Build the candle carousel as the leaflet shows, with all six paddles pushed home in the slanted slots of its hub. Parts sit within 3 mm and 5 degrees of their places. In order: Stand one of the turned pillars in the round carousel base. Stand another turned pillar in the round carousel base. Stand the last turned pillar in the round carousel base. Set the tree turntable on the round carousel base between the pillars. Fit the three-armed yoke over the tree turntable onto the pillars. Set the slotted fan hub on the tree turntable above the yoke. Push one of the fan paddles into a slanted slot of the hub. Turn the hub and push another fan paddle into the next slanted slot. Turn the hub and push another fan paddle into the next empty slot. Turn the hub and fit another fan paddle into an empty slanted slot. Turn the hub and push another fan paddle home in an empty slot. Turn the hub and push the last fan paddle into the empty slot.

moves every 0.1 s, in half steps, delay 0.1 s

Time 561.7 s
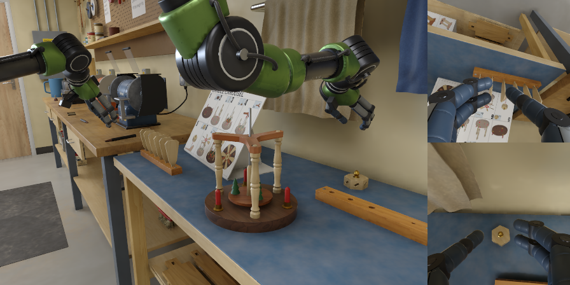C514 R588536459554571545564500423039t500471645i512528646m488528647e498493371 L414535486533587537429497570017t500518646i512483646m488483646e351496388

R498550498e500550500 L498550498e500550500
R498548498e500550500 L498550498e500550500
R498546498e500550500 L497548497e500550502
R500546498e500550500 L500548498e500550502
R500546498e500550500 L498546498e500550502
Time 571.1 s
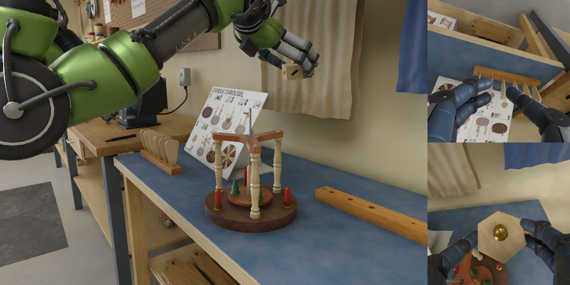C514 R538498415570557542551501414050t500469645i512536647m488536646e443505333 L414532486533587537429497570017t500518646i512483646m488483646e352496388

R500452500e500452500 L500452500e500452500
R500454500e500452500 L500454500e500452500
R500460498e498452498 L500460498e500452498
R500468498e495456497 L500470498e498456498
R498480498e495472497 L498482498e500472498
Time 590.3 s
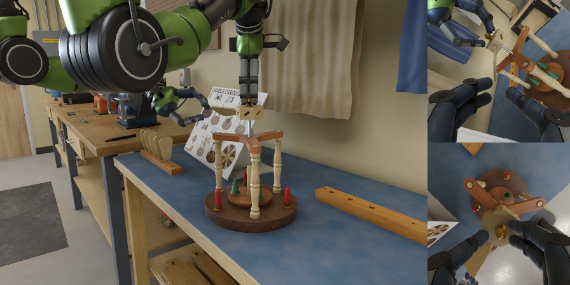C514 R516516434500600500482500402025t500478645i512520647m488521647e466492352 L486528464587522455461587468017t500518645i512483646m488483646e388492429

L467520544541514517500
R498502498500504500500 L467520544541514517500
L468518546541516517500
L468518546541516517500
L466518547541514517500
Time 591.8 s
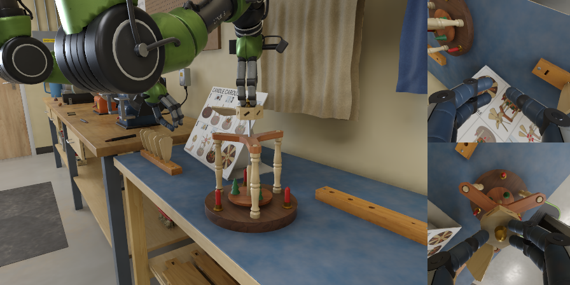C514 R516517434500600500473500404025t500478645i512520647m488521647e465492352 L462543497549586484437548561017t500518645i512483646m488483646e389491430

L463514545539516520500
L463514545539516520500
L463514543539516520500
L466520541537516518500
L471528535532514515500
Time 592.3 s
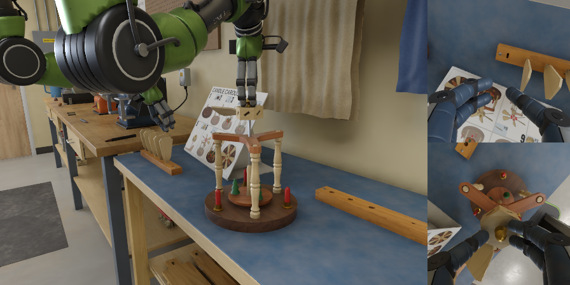C514 R516517434500600500473500404025t500478645i512520647m488521647e465492352 L453546509535594506441517579017t500518645i512483646m488483646e386492427

L482538531523510511500
L493546524516506507500
L504548518509502504500
L509548512
L510538508
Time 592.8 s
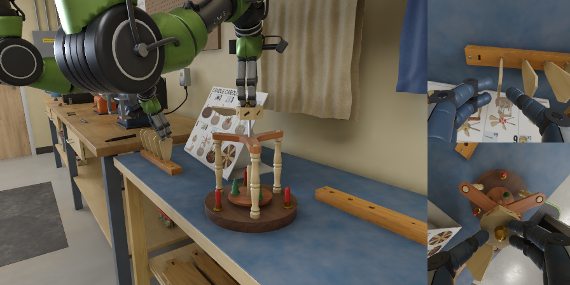C514 R516517434500600500473500404025t500478645i512520647m488521647e465492352 L450555516527594519447498585017t500518645i512483646m488483646e386492427

L507528503
L502514502
hold
L500500498
hold
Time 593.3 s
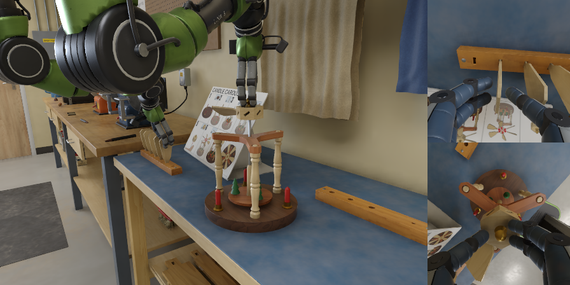C514 R516517434500600500473500404025t500478645i512520647m488521647e465492352 L451562518527594520447497585017t500518645i512483646m488483646e388492429

hold
Rt500502500i500498500m500497500 Lt500498500i500502500m500502500
Rt500505500i500495500m500495500 Lt500495500i500504500m500505500
Rm500495500 Li500504500
Rt500505500i500495500m500495500 Lt500495500i500505500m500505500
Rt500505500i500495500m500495500 Lt500495500i500505500m500505500
Rt500505500i500495500m500495500 Lt500495500i500505500m500505500
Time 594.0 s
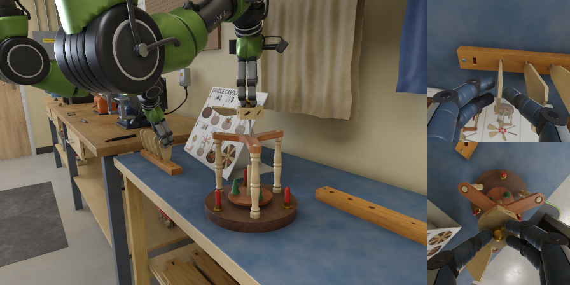C514 R516517434500600500473500404016t500483645i512516647m488516647e465492352 L451562518527594520447497585008t500513645i512487646m488488647e388492429

Rt500504499i500496499m500496499 Lt500495500i500505500m500505500
Rt500510496i500492497m500492497 Lt500499500i500505500m500505500
Rt500513494i500490496m500490496 Lt500496498i500503499m500503499
Rt500511495 Lt500490494i500507496m500507496
Lt500483491i500510494m500511494
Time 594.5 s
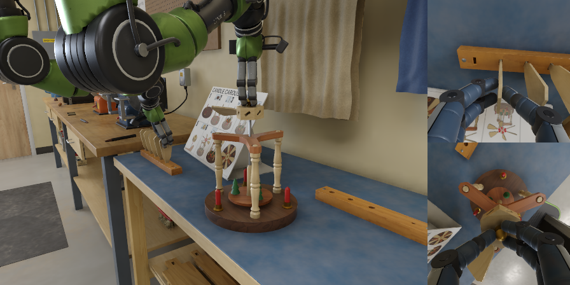C514 R516517434500600500473500404006t500488645i512512646m488511646e465492352 L451562518527594520447497585001t500510646i512492647m488492647e388492429

R500498498500496500500m500492497 L500492500i500511494
R500498498500492500500t500509496i500492497m500493497 L500484498
R500498498500482500500 L500470498t500486493
R497498497502474500500 L499458496
R497498497502468500500 L503450493498500498500
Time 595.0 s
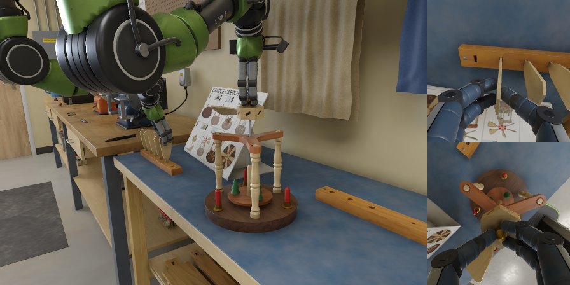C514 R517517434500600500478500402005t500489644i512511646m488511646e465492352 L451559518527594520447497585000t500508644i512492646m488492646e388492429

R497498497500466500500 L507452486493496495500
R498498498500464500500 L513460476484492491500
R498498498500462500500 L520470469475488487500
R498498498500462500500 L526476461467486483500
R500498498500462500500 L529480456463484482500
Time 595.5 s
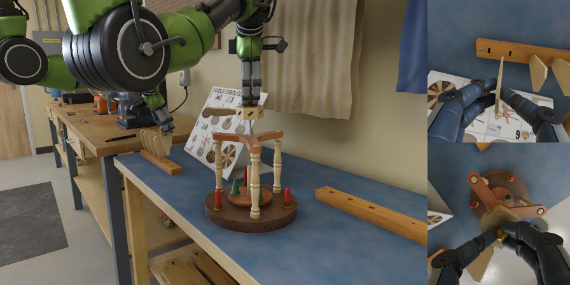C514 R516517434500600500505500400005t500489644i512511646m488511646e467491353 L454550514531594513443507582000t500508644i512492646m488492646e388492429

R500498498500464500500 L529480454461484480500
R498498498500464500500 L528480453461484480500
R498498498500462500500 L526480453461484480500
R497498497500462502500 L527480455461484480500
R497498497500464502500 L527480455461484480500
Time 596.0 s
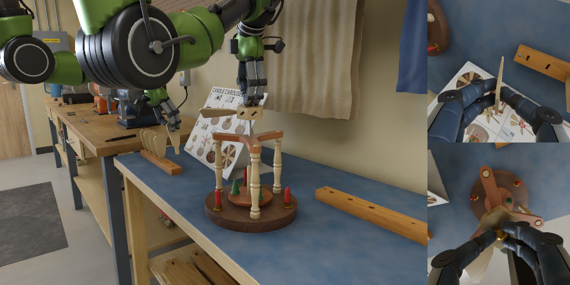C514 R516517434501600500532500405005t500489644i512511646m488511646e469491356 L460546504543590493437536569000t500508644i512492646m488492646e390491431

R497498497500464500500 L528480453461484480500
R498500498500464500500 L526480453461484482500
R498498498500462500500 L526478453461486482500t500487494m500512494
R500498498500464500500 L524478453461486482500
R499498496500466500500 L526478453459484481500
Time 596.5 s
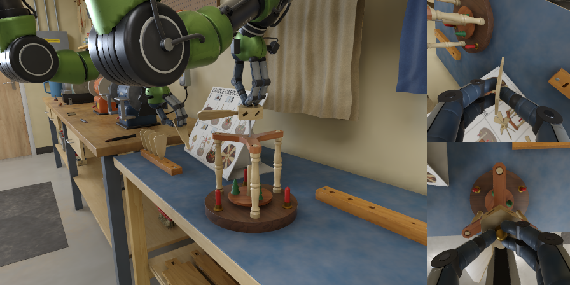C514 R516517434500600500561500420005t500489644i512511646m488511646e473490359 L468541492560575472437565542000t500508644i512492646m488492646e391491433

R499498496500472500500 L526476453459484481500
R498498498500480500500 L524476453461484480500
L524476453461486482500
L524476453461486482500
L524476451459486483500
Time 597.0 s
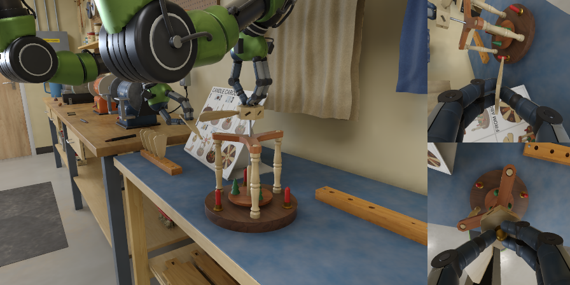C514 R516517434501600500575500434005t500489644i512511646m488511646e475489361 L474536483573557461444582514000t500508644i512492646m488493646e390491433

L524476451459486483500
L524476453459486483500
L524474453459486483500
L524476453461486482500
L524476453463486484500
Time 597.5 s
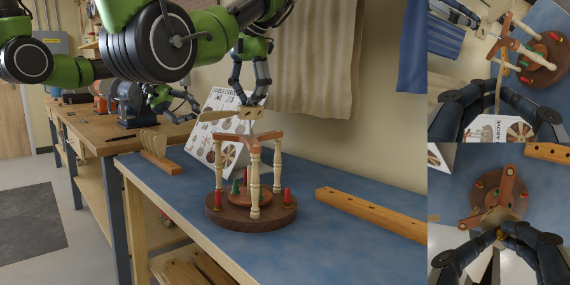C514 R516517434500600500575500434005t500489644i512511646m488511646e475489361 L481529471584530456457588477000t500508644i512492646m488493646e388491431

L527480455470488486500
L531484456477492491500
L535492455487496495500
L536496459
L529498467500500498500
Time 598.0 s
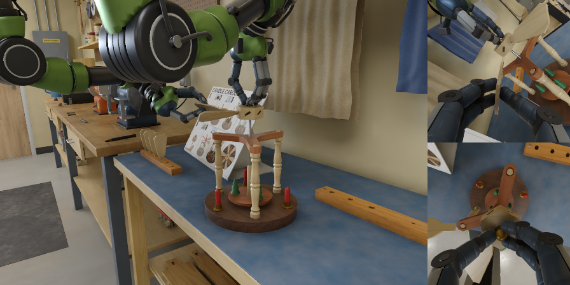C514 R516517434500600500575500434005t500489644i512511646m488511646e475489361 L488525461590513458468584455000t500508644i512492646m488493646e386492428

L521498477
L509498486
L503498493
hold
hold
